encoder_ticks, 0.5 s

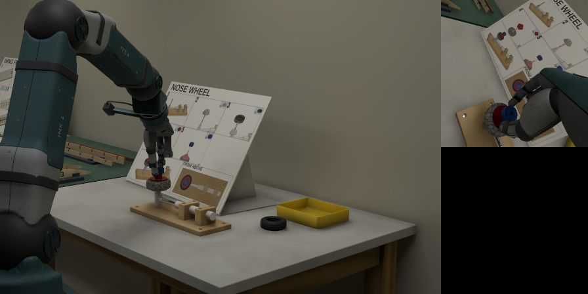R joints -34 14 101 28 0, 521 331 956, 0 0 -100, 83 56 0, 16, tips 13 25 124, 18 67 126, 7 45 70. Torso joints 477. Base. Camera -364 -1057 1314, 60 78 -18, 80 -61 2
1660,2204,3202,2365,2050,16,13,25,124,18,67,126,7,45,70,477,0,0,2048

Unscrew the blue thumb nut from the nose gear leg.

1659,2204,3202,2365,2051,0,12,46,119,18,45,120,7,45,69,476,0,0,2048
